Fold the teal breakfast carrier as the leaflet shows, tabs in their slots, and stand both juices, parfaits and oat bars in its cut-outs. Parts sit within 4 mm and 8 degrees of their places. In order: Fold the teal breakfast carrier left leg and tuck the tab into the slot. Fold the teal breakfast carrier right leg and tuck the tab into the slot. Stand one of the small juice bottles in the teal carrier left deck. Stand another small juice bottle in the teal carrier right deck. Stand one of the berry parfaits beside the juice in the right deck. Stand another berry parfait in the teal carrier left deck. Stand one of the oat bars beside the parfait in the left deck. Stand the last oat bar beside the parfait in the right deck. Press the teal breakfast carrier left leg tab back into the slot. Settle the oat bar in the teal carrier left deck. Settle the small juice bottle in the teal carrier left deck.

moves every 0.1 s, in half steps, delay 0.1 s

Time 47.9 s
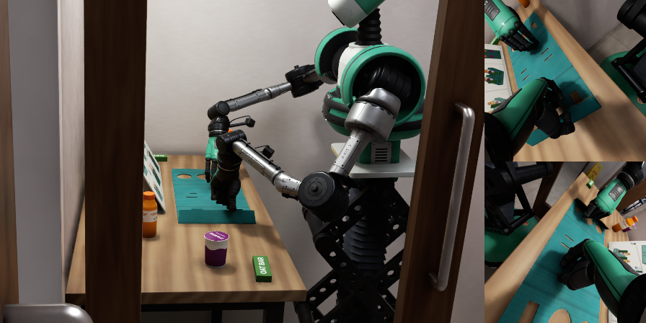C517 R495670749497600508512508401014t515532624i521561625m504562625r488562622l472564609e557599813 L505671685503596471511471405016t517474606i517431607m506456574r490460566l479461559e555630612

L500502488502500500500t500498500i500502500
Ri500523502 L503500475506500501500t501495499i501504499m500500498r500499498l500500498
L502502469514500502500t501491498i501507497m500500497r500500497
L502504469523500503500t501491497i501507497m500500497r500500497l501500497
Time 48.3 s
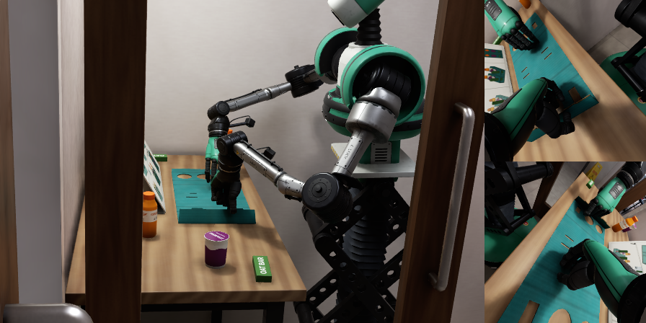C517 R495670749497600508512508401014t515532624i521561625m504562625r488562622l472564609e557599813 L505671682502597474511474404013t517473606i518434607m506456573r490460565l478461558e557629609

L501506476520500501500t501489496i502508496m500500497r500500497l501499497
L500506486516500500500i501505498m500500497r500500497
Ri501523504 L499504494510500501500i500504498m500500497r500500497l501499498
L500502498508500501500t500498499i499501500m500500497r500500497l500500498
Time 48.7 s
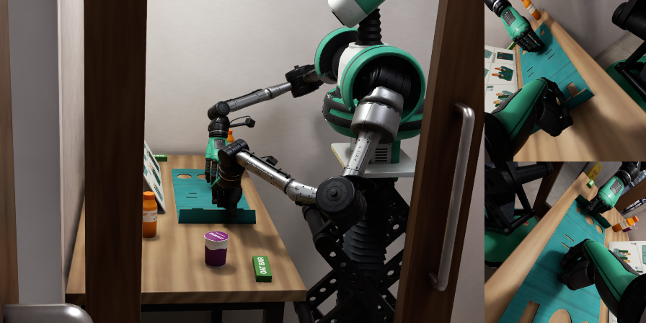C517 R495670749497600508512508401014t515532624i521562624m504562625r488562622l472564609e557599813 L506672678502599488512488401000t518463602i519443603m506456569r490460561l479460555e564629602

L498502500506500501500t500498499i500501500m500500497l500500498
L498502500506500501500t500499500i500499501m500500497r500499497l500500498
L498500498506500499500t500498500i500501500m500500497l500499498
L498500498504500499500t500497499m500500497
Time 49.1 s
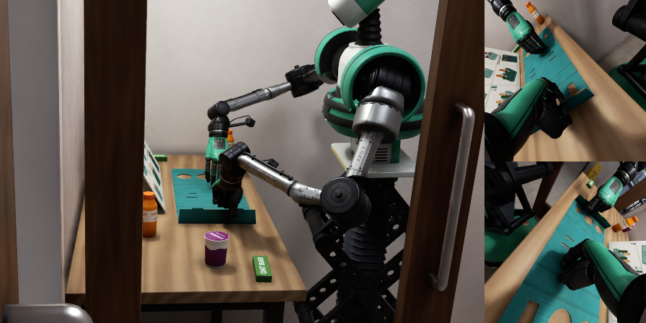C517 R495670749497600508512508401014t515532624i521561626m504562625r488562622l472564609e557599813 L506672678501600493512493401000t518462602i519443603m506456565r490459558l479460552e566628601

L498502498502500500500t501493498i501509498m500499498r499499499l500499499
L498502500t502488496i502510497l500499499
Lr499499499
Lt501486494i501510496r500498499
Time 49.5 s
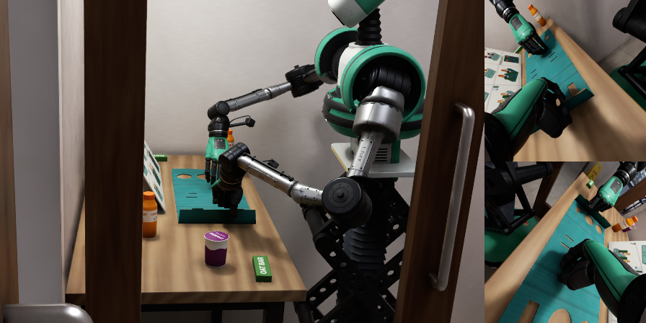C517 R495670749497600508512508401014t515532624i521561626m504562625r488562622l472564609e557599813 L506672678501600494512494401000t519461603i522446605m506455563r490458556l478458551e567628600

L500502502i499510494
L499490508500502498500
L494476517498502498500i501511493
L493466525496502499500t503486492
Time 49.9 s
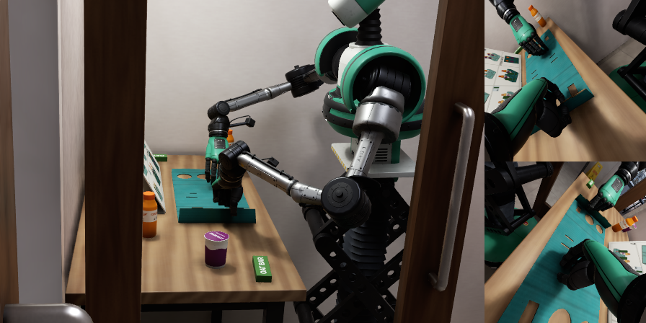C517 R495670749497600508512508401014t515532624i521561626m504562625r488562622l472564609e557599813 L506670678501600494511494401000t517461605i519446606m506455563r490457556l478458551e566628601

Ri501524502 L494462529495502497500
L495462533493500497500
Ri501525502 L495464537490500497500
R502520500 L495466539488502498500
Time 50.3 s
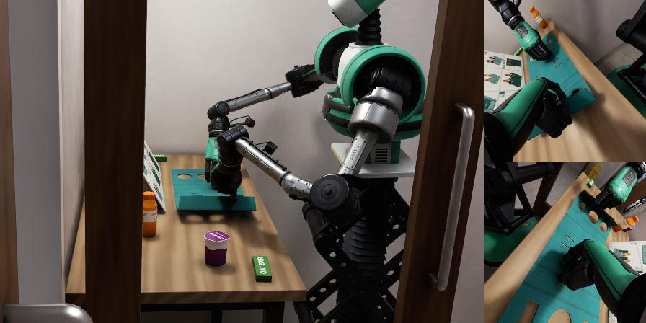C517 R495670749497600508512508401014t515532624i521561625m504562625r488562622l472564609e557599813 L505662683502599489512488401000t518462605i520445608m506455563r490457556l478458551e560628604

L494468543488502498500t502485492i501512489
R502520500500500500500 L495474547483500496500
L493482549479500495500
Ri500525504 L493488551475502493500t502486495i502515488
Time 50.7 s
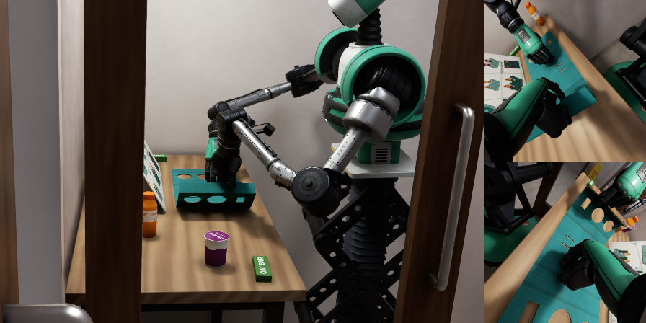C517 R495670749497600508512508401014t515532624i521561624m504562625r488562622l472564609e557599813 L504655690503597477511477403000t517462603i520443609m506455563r490457556l478458551e551627612

Ri500524504 L493494549475502495500
L497498533483500496500t503488497i503516487
hold
R502520498
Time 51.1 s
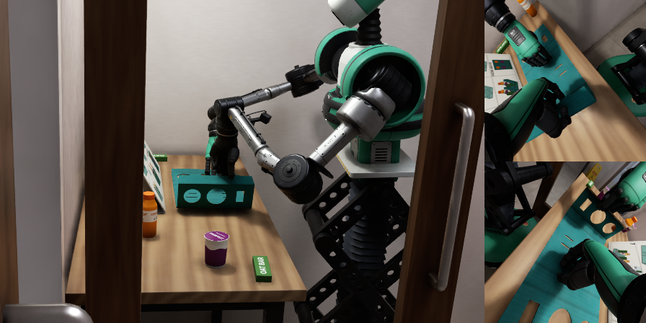C517 R495670749497600507512508401014t515532624i521562626m504562625r488562622l472564609e557599813 L503653697506593463510462408000t517461603i519443608m506455563r490457556l478458551e541624624

hold
Ri501524502
hold
L498500500500500500500
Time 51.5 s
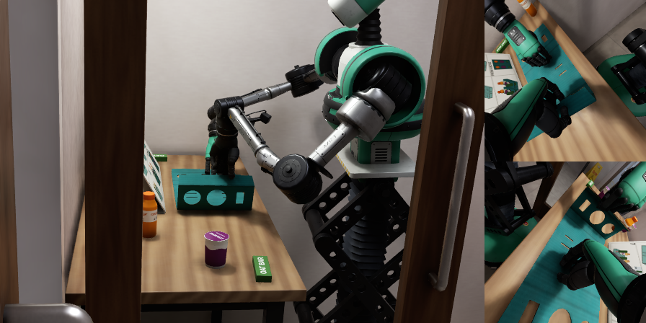C517 R495670749497600508512508401014t515532624i521561626m504562625r488562622l472564609e557599813 L503653697506593463511462408000t517462603i519444608m506455563r490457556l478458551e541624624

hold
hold
L498504502
hold
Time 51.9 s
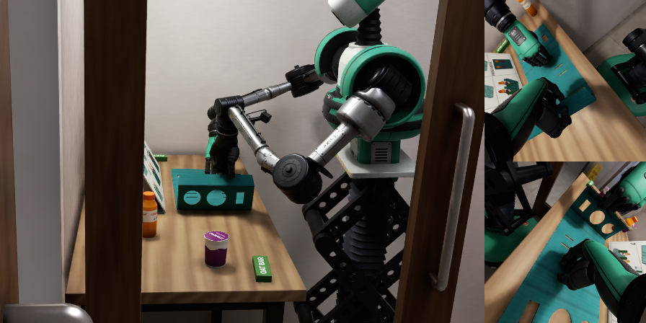C517 R495670749497600508512508401014t515532624i521562625m504562625r488562622l472564609e557599813 L503652697505593463511462408000t517462603i519445607m506455563r490457556l478458551e541624624

Lt502494499i502507495
Lt499500500i500501500
Lt500501500i500499500
Lt500502500i499498499
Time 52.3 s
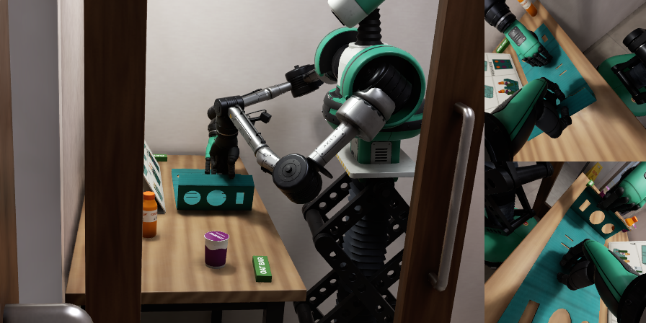C517 R495670749497600508512508401014t515532624i521562625m504562625r488562622l472564609e557599813 L503652697505593463511462408000t517463604i519444608m506455563r490457556l478458551e541624624

Lt500502500
Lt500503500i499498499
Lt501504502i500497500
Ri501523502
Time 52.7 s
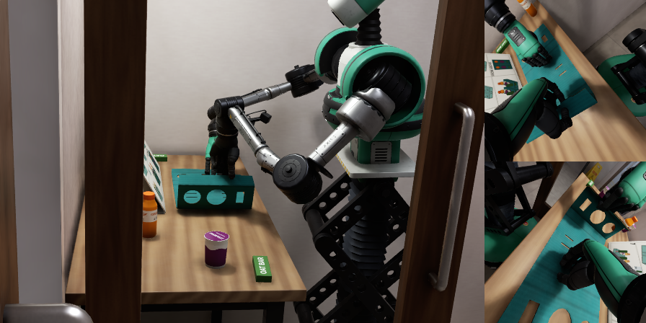C517 R495670749497600507512508401015t515532624i521562626m504562625r488562622l472564609e557599813 L503653697506593463511462408003t517466604i518442607m506455563r490457556l478458551e541624624

Lt501502500
hold
L498494498504500499500t500507501i499494500m500501504r500502504l500501503
L499482496512502502500t499514500i498488500m500501506
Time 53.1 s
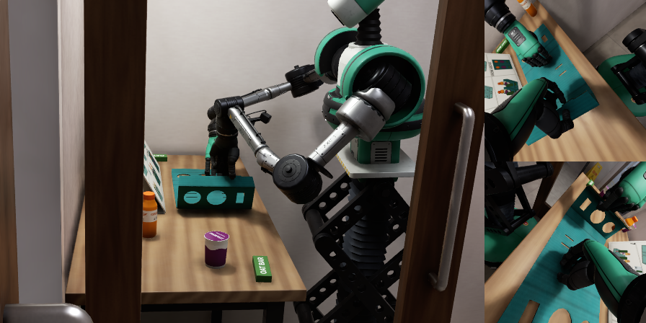C517 R495670749497600507512508401015t515532624i521562625m504562625r488562622l472564609e557599813 L503653697506593463510463408007t518469605i518439607m506455563r490457556l478458551e541624624

L501472492517502504500t498516501i498487500m500500506r500502507l501502506
Ri500522503 L501468490519502503500t499511499m500500506r500500504l500501503
L499476492514500502500t499502501m500500505r500500504l500500503
Lm500500504l500500502
